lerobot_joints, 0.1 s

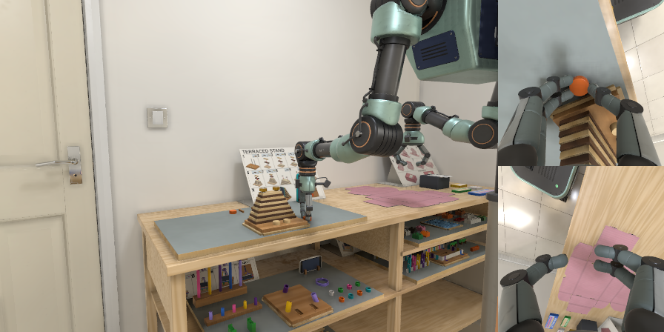R joints 4 -2 111 -2 -115 -31, 422 -230 191, 0 0 -100, 87 50 0, 35, tips 0 -26 130, 12 26 131, -12 25 131. L joints -3 8 90 8 -87 -23, 398 289 39, 0 0 -100, -92 39 0, 19, tips 0 18 144, 12 -19 146, -12 -18 146. Torso joints 870. Base. Camera -496 835 326, 93 -34 -10, -34 -94 -2
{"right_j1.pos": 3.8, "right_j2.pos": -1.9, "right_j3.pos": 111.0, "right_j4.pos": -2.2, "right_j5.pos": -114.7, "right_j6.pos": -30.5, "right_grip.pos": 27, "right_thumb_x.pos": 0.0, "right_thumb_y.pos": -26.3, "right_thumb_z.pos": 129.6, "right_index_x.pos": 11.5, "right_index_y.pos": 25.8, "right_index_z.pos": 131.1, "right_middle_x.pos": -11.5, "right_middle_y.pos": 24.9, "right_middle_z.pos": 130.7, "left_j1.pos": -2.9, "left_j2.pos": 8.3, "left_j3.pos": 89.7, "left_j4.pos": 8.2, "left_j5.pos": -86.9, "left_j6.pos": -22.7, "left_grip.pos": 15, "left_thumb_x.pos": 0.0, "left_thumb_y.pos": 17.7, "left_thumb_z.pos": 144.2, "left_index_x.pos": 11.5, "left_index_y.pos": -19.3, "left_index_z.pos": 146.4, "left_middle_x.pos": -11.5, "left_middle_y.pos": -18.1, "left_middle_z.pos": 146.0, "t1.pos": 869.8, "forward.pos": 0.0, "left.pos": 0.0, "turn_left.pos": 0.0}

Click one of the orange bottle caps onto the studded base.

{"right_j1.pos": 3.8, "right_j2.pos": -1.9, "right_j3.pos": 111.0, "right_j4.pos": -2.2, "right_j5.pos": -114.7, "right_j6.pos": -30.5, "right_grip.pos": 27, "right_thumb_x.pos": 0.0, "right_thumb_y.pos": -26.2, "right_thumb_z.pos": 129.6, "right_index_x.pos": 11.5, "right_index_y.pos": 25.3, "right_index_z.pos": 131.0, "right_middle_x.pos": -11.5, "right_middle_y.pos": 24.9, "right_middle_z.pos": 130.6, "left_j1.pos": -3.4, "left_j2.pos": 9.6, "left_j3.pos": 94.3, "left_j4.pos": 9.8, "left_j5.pos": -90.8, "left_j6.pos": -29.8, "left_grip.pos": 4, "left_thumb_x.pos": 0.0, "left_thumb_y.pos": -7.7, "left_thumb_z.pos": 130.8, "left_index_x.pos": 11.5, "left_index_y.pos": 3.3, "left_index_z.pos": 137.3, "left_middle_x.pos": -11.5, "left_middle_y.pos": 2.8, "left_middle_z.pos": 136.9, "t1.pos": 869.9, "forward.pos": 0.0, "left.pos": 0.0, "turn_left.pos": 0.0}
